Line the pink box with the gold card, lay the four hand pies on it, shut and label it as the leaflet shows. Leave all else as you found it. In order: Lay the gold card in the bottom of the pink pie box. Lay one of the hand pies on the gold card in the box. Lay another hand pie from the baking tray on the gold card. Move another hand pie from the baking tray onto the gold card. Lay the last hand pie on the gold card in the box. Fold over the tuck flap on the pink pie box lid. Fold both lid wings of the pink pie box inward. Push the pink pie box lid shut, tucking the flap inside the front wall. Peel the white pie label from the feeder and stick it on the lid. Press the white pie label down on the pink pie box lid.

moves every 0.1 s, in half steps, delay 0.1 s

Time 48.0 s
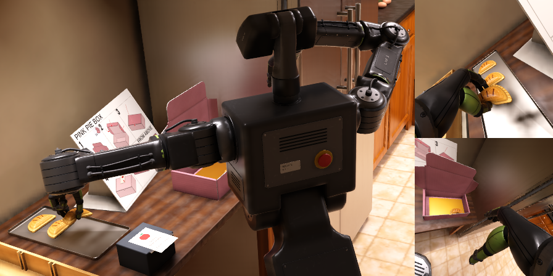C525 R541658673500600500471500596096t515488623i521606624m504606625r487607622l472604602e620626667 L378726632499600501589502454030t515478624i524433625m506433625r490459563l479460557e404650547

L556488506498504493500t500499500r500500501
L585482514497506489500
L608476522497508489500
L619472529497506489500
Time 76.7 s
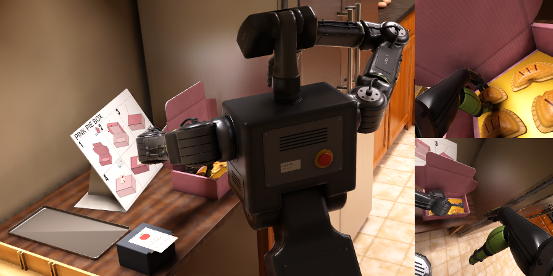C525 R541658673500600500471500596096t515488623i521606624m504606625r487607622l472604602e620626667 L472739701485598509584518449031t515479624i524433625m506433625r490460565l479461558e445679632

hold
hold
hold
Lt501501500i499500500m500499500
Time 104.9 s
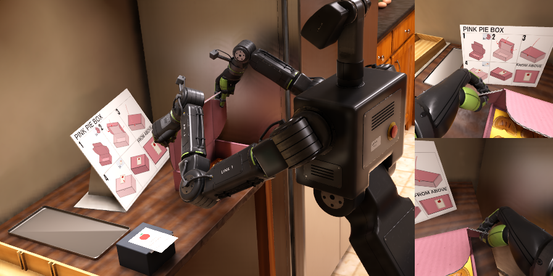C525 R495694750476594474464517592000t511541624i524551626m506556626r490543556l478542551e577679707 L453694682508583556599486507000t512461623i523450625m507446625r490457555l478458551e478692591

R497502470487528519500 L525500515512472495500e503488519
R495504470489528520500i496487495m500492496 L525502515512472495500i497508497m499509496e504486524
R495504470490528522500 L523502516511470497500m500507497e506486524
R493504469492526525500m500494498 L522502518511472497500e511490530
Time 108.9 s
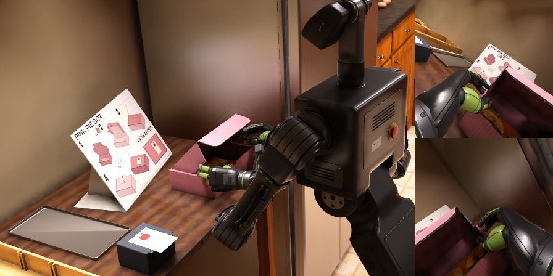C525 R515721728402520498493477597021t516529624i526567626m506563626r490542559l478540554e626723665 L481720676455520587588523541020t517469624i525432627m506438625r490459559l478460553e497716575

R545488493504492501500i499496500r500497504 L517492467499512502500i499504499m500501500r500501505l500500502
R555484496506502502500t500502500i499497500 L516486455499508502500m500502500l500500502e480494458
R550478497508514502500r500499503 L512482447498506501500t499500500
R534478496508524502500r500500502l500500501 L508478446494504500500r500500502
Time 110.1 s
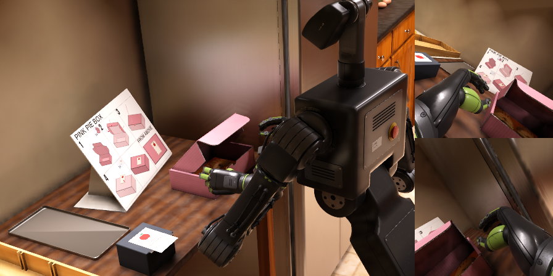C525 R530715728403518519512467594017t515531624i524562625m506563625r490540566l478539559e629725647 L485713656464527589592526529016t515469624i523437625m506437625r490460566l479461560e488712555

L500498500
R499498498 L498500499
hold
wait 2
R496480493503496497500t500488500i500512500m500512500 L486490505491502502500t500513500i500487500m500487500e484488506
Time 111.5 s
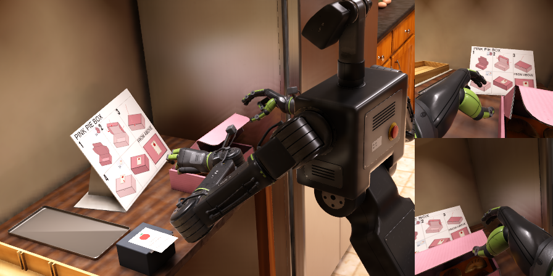C525 R518689716414551504476453585066t515506625i524587626m506587625r490540566l478539559e638701693 L462708668473563573592540500060t515491624i524416625m506416625r490460566l479461560e472694561

R447460474509472451500e409438573 L442502539459528491500e468438529
R444474475505472450500 L447508538460530488500e475440533
R442484475502472451500 L453512539462532486500e480442538
R442496475500472452500 L458516541465534483500
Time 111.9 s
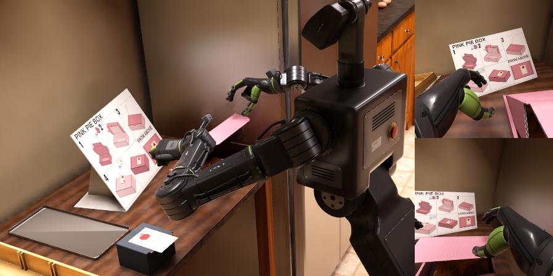C525 R510683712434575496449460576066t515506625i524587626m506587625r490540566l478539559e620687709 L452709675487582555591532473060t515491624i524416625m506416625r490460566l479461560e465681567

R443506473496472451500 L465520539468538481500
R444512469493472455500 L472522538474540481500
R447516466492472461500 L476526535478542482500
R459514469492478469500 L486528531484544481500
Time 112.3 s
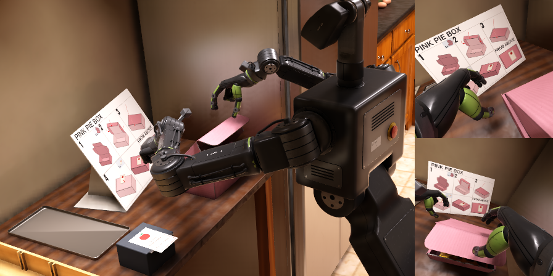C525 R497685706472594483423488562066t515506625i524587626m506587625r490540566l478539559e596678713 L443715684513594530581508441060t515491624i524416625m506416625r490460566l479461560e463671577

R473510476495486480500 L494528530490544481500
R489504487498494491500 L513536522498540485500
L529546514501534488500
L536552503502520494500
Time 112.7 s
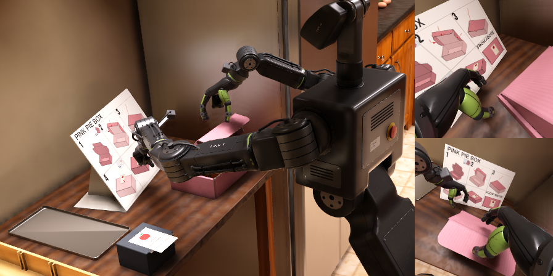C525 R491688702490597476415505553066t515506625i524587626m506587625r490540566l478539559e584674712 L442721690533593515558493419060t515491624i524416625m506416625r490460566l479461560e468671591

L536546497
L532530490
L526510486
L515500489
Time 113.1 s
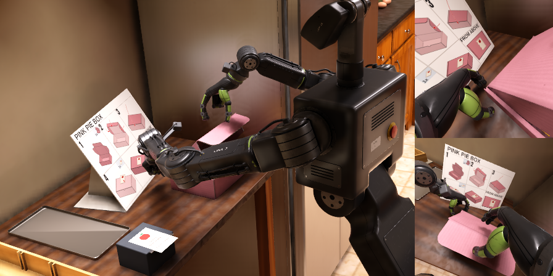C525 R491688702490597476415504553066t515506625i524587626m506587625r490540566l478539559e584674712 L449731691536592513551492414060t515491624i524416625m506416625r490460566l479461560e470677592

hold
hold
hold
hold
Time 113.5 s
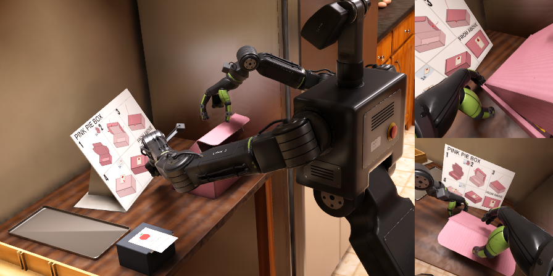C525 R491688702490597476415504553066t515506625i524587626m506587625r490540566l478539559e584674712 L450731689536592513551492414060t515491624i524416625m506416625r490460566l479461560e469677590

hold
L503496497
L505494497
hold
hold
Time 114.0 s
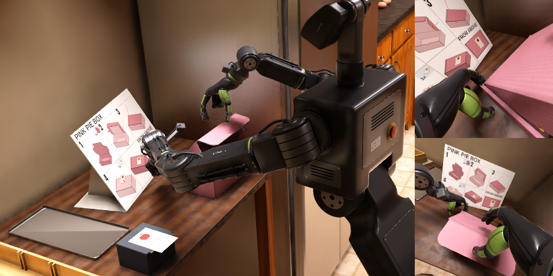C525 R491688702490597476415504553066t515506625i524587626m506587625r490540566l478539559e584674712 L451731689536592513551492414060t515491624i524416625m506416625r490460566l479461560e469677589

L501498498
R501500498498500499500
R500510500496500493500
R499520502491500485500
R499534504487500478500
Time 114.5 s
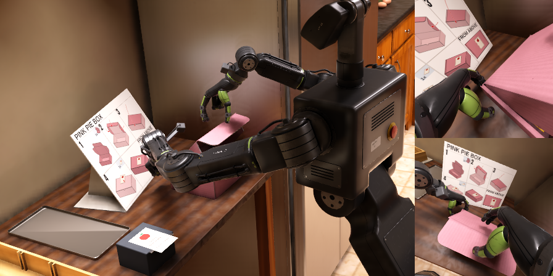C525 R491690702493596474416509553066t515506625i524587626m506587625r490540566l478539559e584675711 L451731689536592513551492414060t515491624i524416625m506416625r490460566l479461560e469677589

R499542504485500478500
R504544499496502493500
R512540495507502512500
R517536492516500525500
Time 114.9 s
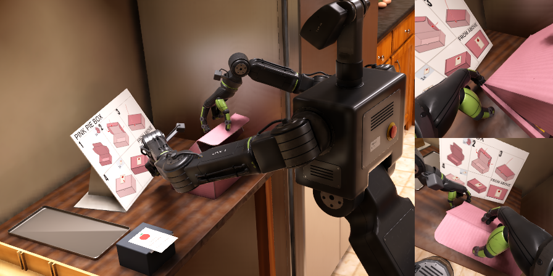C525 R491698702503594467417521552066t515506625i524587626m506587625r490540566l478539559e581676710 L451731690536592513551492414060t515491624i524416625m506416625r490460566l479461560e469677589

R514536493519500530500t500501500
R507540498519502530500
R498544501518502527500t499502500
R485548509512500518500m500499500
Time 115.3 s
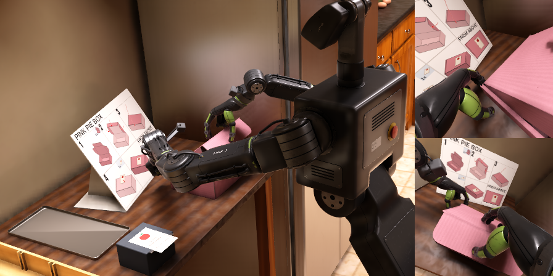C525 R493706702484597479416498554068t516504624i524587626m506588625r490540566l478539559e592685710 L451731689536592513551492414060t515491624i524416625m506416625r490460566l479461560e469677589

R476550514506500510500t499507500i500498500m500497500r500501499
R483548510509500515500t501511501i500497500r500501498l501501498
R500546500514500524500r500500497
R507536496514502524500t501511501m500496500r500500497l501500497 Li501501501
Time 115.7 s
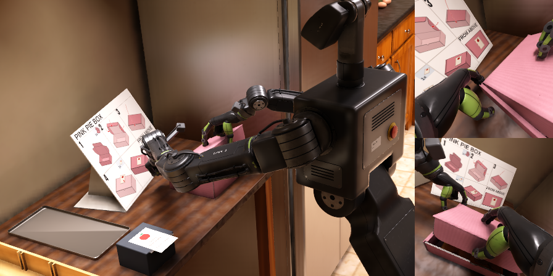C525 R489716704471595488417481552069t515502624i524585626m507588625r490540565l479539558e596691707 L451731689536592513551492414060t515491624i523415625m506416625r490460566l479461560e470677590

R507526496510502517500r500500497l500500498
R503516497r500501498e514510493 Li501502501
R501508498501500502500r500501498e504500501
Rl500500499 Li500503500
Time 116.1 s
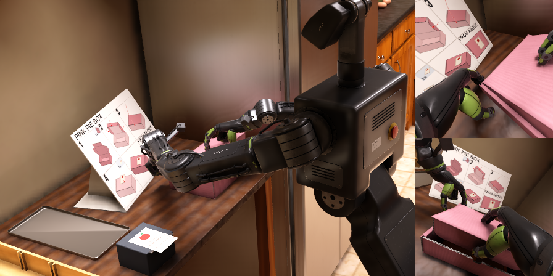C525 R490720703461592494420469551067t515504625i524584626m507588625r490541562l478540556e603697704 L451730689536592513551492414061t515491624i524414626m506416625r490460566l479461560e470677590

hold
Rt500507500m499497500 Li500503500
R501502498496500493500t500502500m500499500
R502502499489500485500t500499500i500501500m500501500l500500501
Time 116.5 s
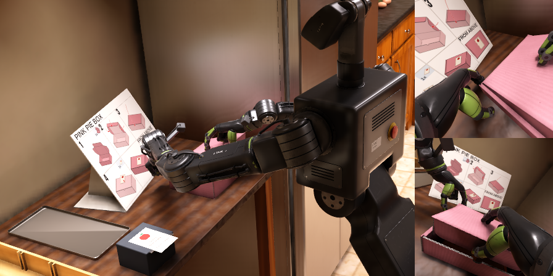C525 R490720703461592494420469551067t515504625i524584626m507588625r490541561l478540555e603696704 L451731690536592513551492414061t515491624i524415626m506416625r490460566l479461560e469677590

R503504497485500478500t500497500i500504500m500503500 Li500504499
R505508495483500471500
R503514495479500468500
R503516497479500468500
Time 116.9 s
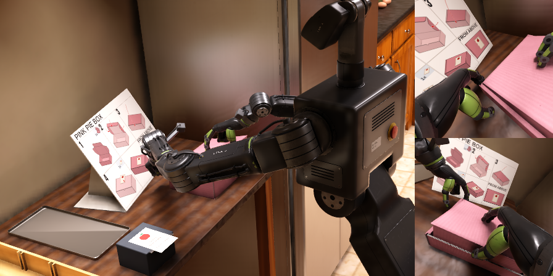C525 R491721703476596485416488553076t514499624i524588626m508592624r490541561l478540556e599693706 L451731690536592513551492414060t515491624i524416625m506416625r490460566l479461560e469677590

R503514497484500473500
R503506495489500480500t500502500 L501494498
R506494493t500503500m499498501 L494488498i501502501
R505478495t500502500m499497501 L486478498
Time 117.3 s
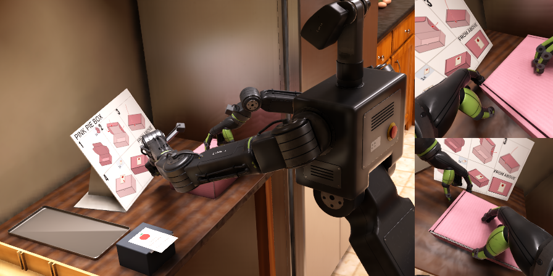C525 R492723702491596475416506554075t515500624i524588626m507593624r490541561l478540556e592690707 L451731690536592513551492414059t515491624i524417625m506416625r490460566l479461560e469677590

R507454496i500501500m500499501r500500501 L482460491i500499500
R507436496i500504500m500501500r500500502l501500502 L482444483i499498500e485470488
R508430494t500499500r500499503l501499502 L481436477
R508436494r500499503l501499502 L484440475
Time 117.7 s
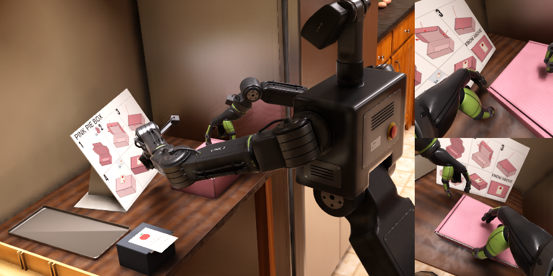C525 R494713701492596474416508554074t515502624i524591626m507592625r490541562l478540557e591686708 L446722688536592513551492414060t515491624i524417625m506416625r490460566l479461560e467673588

R505450495r500499503l500500502 L489456480
R505466497r500500502 L493468488
R502482499 L498482493
Rr500500501
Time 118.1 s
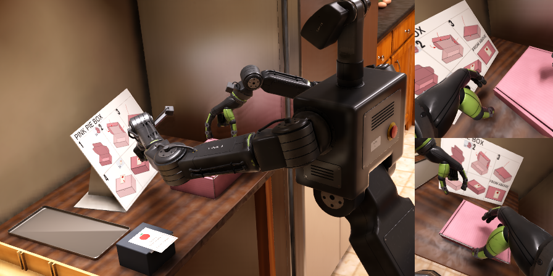C525 R494704701492596474416508554076t515501624i524592626m507592625r490540565l478539559e590682710 L444713684536592513551492414060t515491624i523416626m506416625r490460566l479461560e465669585

hold
hold
R518494501 L503494482t500487500i500511500m500512500
R540488504 L503488464498498501500
R568482509 L505478439495496503500t500488500i500512500m500512500
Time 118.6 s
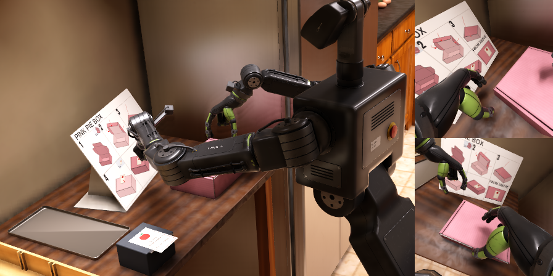C525 R496704701492596474416508554076t515501624i524592626m507592625r490540566l478539559e591682710 L444713683536592513551492414056t515489624i523418626m506418625r490460566l479461560e464669583

R590476511500498500500e584484520 L510470420493496504500t500498500i500503500m500502500
R610470514e605474519 L515466401492494508500t501484497i499509498m500508498r500499498l500499498
R621464513 L520462392491492510500t500498500i500503500m500503500r500499500l500499500
R623458511 L525460387490490514500i500501500m500501500e492468397
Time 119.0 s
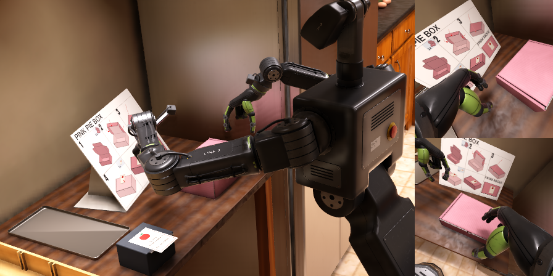C525 R510700703492596474416507553076t515501624i524592626m507592625r490540566l478539559e608679714 L445709670533594510554490416035t515478624i523428626m506428625r490460566l479461560e460666566

R621452513 L530460386490488516500t501490498i500507499m500506499r500500499l500500499e499464401
R616446514 L535464387489484520500t500501500i500501500m500500501r500501500l500501500
R614440513 L541466391488482524500t501490498i500505499m500505499r500500499l500500499
R612432515 L542472403488482524500t499507502i501496501m500497501r500500501l500500501
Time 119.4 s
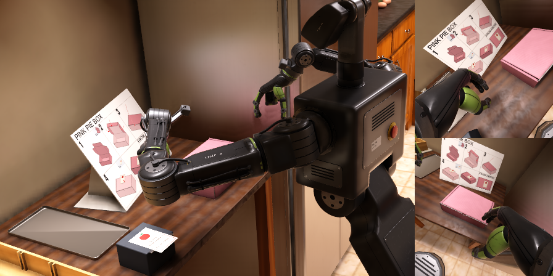C525 R539690706492596475416507553076t515501624i524592626m507592625r490540566l478539559e635668713 L451700643519598506564492423017t516467623i523436624m506435624r490460565l478461559e459659543

R608428515 L536478416490482522500
R593430518 L528484439494486517500
R578436518e575408435 L518490461495490511500
R556450516e546440450 L507496481497494505500
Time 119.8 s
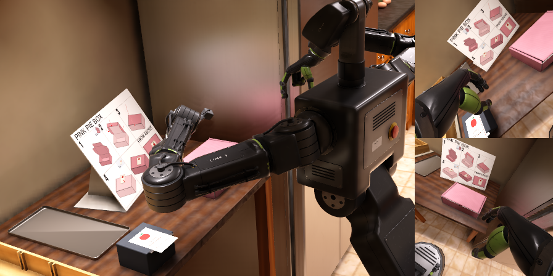C525 R561676709493596475416508553076t515501624i524592626m507592625r490540566l478539559e659645702 L458696625502600502574499432026t515473625i524433625m506432625r490460566l478461559e462656531

R534468511e526472470
R515484504
R506494502
hold
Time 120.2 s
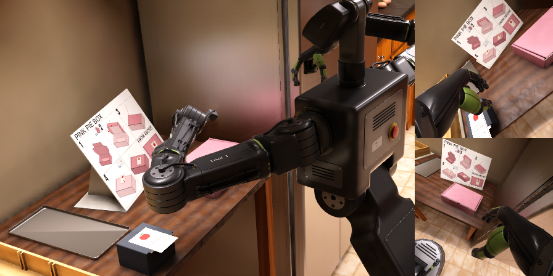C525 R570668711493596474416508553076t515501624i524592626m507592625r490540566l478539559e666637694 L459696622500600500576500434027t515474625i524432625m506432625r490460566l478461559e463656530

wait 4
L501500498
hold
hold
hold
B498496499
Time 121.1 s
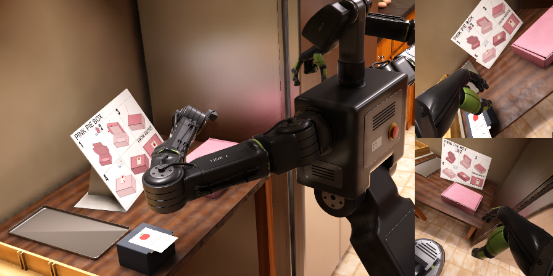C525 R570668712493596474416508553076t515501624i524592626m507592625r490540566l478539559e666637694 L459696623500600500575500434027t515474625i524432625m506432625r490460566l478461559e463656530

B492486495
B485472489
B479461485
B476456483
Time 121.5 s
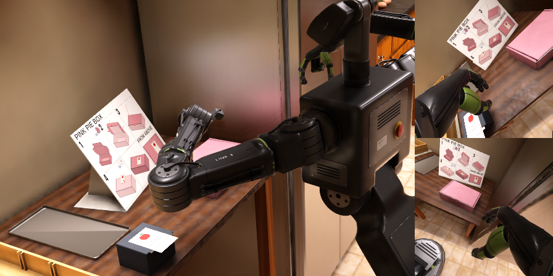C525 R579668714493596475417509555076t515501624i524592626m507592625r490540566l478539559e674636695 L466697627501600501574500433027t515474625i524432625m506432625r490460566l478460559e468656534

B477459485
B483469488
B491483494
hold
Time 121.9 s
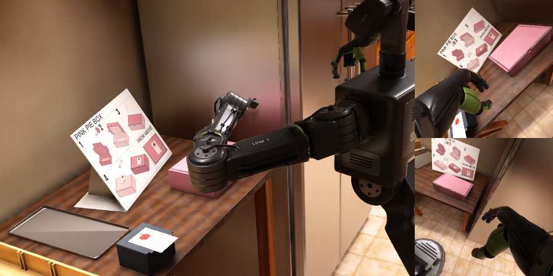C525 R605669722490596474419508559076t515501624i524592626m507592625r490540566l478539559e696637698 L489695640499600500571501430027t515474625i524432625m506432625r490460566l478460559e484656546

R481496495501500498500
hold
R505500503
hold
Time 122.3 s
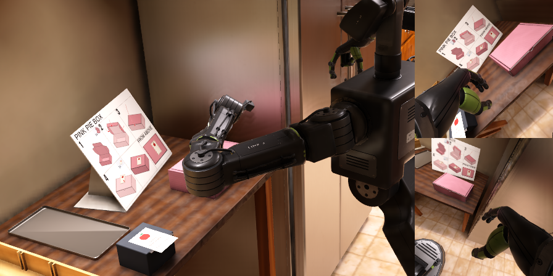C525 R601668720492596475419508558076t515501624i524592626m507592625r490540566l478539559e697637698 L485696638501600500571500430027t515474625i524432625m506432625r490460566l478460559e485656546

hold
hold
hold
L495502497
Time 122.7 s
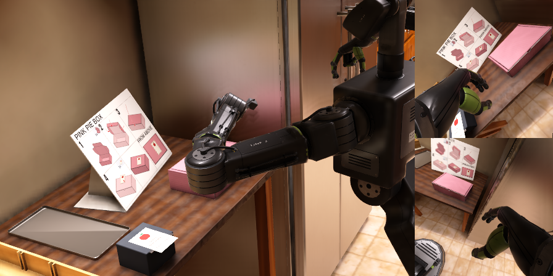C525 R603668721491596474419508559076t515501624i524592626m507592625r490540566l478539559e698637698 L487696639500600500571500430027t515474625i524432625m506432625r490460566l478460559e485656547

L489510493505498505500
L481520487509494513500
L465534476517490521500
L450544462524488529500
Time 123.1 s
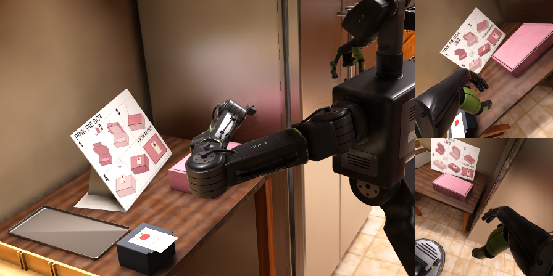C525 R603668721491596474419508559076t515501624i524592626m507592625r490540566l478539559e698637698 L483699638494600505573508432027t515474625i524432625m506432625r490460566l478460559e485657544

L442548444526486534500
L442544429528486536500
L446534412529486539500
L454522397527490538500
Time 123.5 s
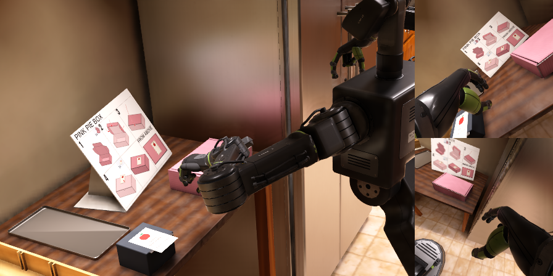C525 R603668721491596474419508559076t515501624i524592626m507592625r490540566l478539559e698637698 L470709626469592522574538444027t515474625i524432625m506432625r490460566l478460560e493658528

L467508388524492535500
L476498384521494530500
L484492384520496528500
L492488388516498525500e550446459
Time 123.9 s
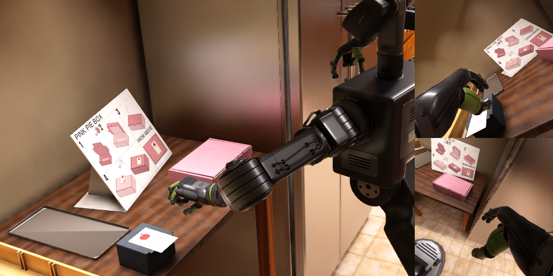C525 R603668721491596474419508559076t515501624i524592626m507592625r490540566l478539559e698637698 L462710602447577534565563457027t515474625i524432625m506432625r490460566l478460559e505648513

L497486398515500521500
L504486414512502518500
L505492439507502512500
L504494462504502507500
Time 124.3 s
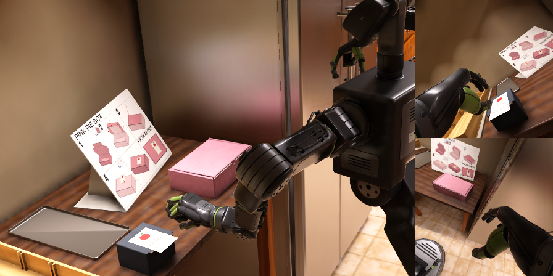C525 R603668721491596475419508559076t515501624i524592626m507592625r490540566l478539559e698637698 L462708581436565541555576464027t515474625i524432625m506432625r490460566l478460559e514637506

L500496484503500503500
L499498496
hold
hold
hold
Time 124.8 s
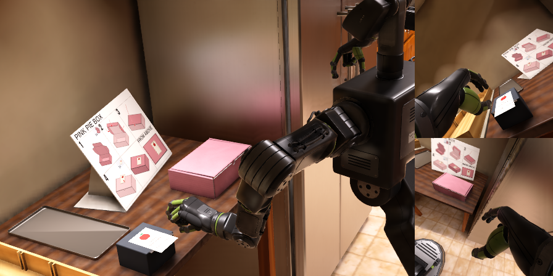C525 R603668721491596475419508559076t515501624i524592626m507592625r490540566l478539559e698637698 L462707578435563543553578466027t515474625i524432625m506432625r490460566l478460560e516635505

hold
L499498502
L499500504
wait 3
L498514501504500507500
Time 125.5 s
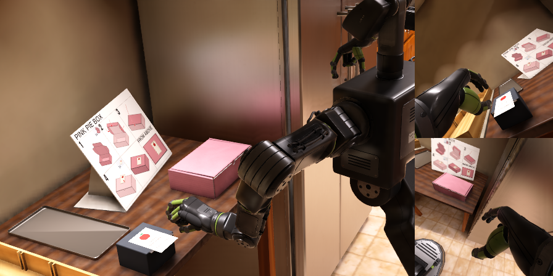C525 R603668721491596475419508559076t515501624i524592626m507592625r490540566l478539559e698637698 L462707578435563543553578466027t515474625i524432625m506432625r490460566l478460560e515636505

L498534501509500515500
L497556503513500520500
L495568503516500525500
L490568508516500525500
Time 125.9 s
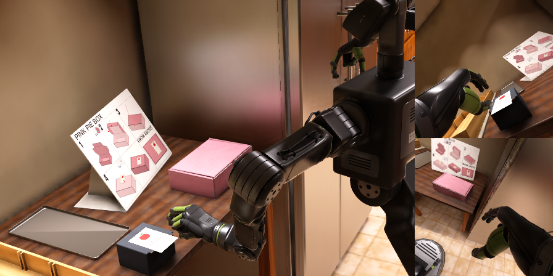C525 R603668721491596475419508559076t515501624i524592626m507592625r490540566l478539559e698637698 L462714579430554546545584471027t515474625i524432625m506432625r490460566l478460560e509645509

L485558511513498520500
L477538517507498512500
L472522522503498505500
L470510521501500502500
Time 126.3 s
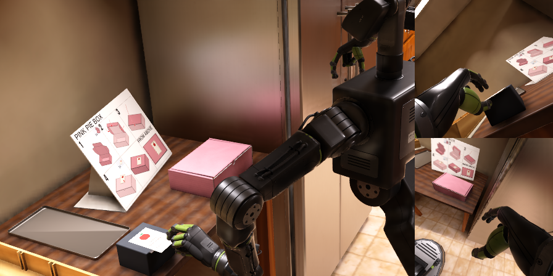C525 R603668721491596475419508559076t515501624i524592626m507592625r490540566l478539559e698637698 L458725581423539550532592479027t515474625i524432625m506432625r490460566l478460560e500662520

L475506516
L485502509
hold
hold
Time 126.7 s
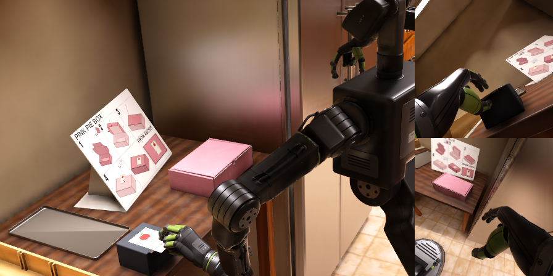C525 R603668721491596475419508559076t515501624i524592626m507592625r490540566l478539559e698637698 L453727585422537551531593480027t515474625i524432625m506432625r490460566l478460560e498665523

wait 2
Lt500493500i500505500m500505500
hold
Lt500493500i500506500m500505500
Lt500494500i500506500m500505500
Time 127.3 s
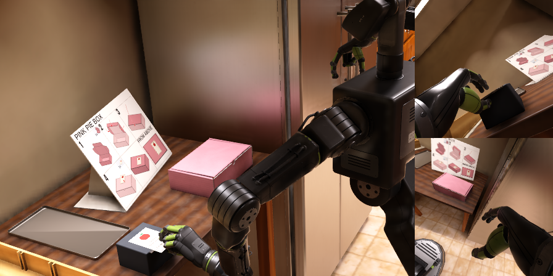C525 R603668721491596475419508559076t515501624i524592626m507592625r490540566l478539559e698637698 L453727585422537551531593480019t515470625i524436626m506435625r490460566l478460560e498665523

Lt500495500i500506500m500505500
Lt500494500i500506500m500505500
Lt500494500i500506500m500505500
Lt500494500i500506500m500505500
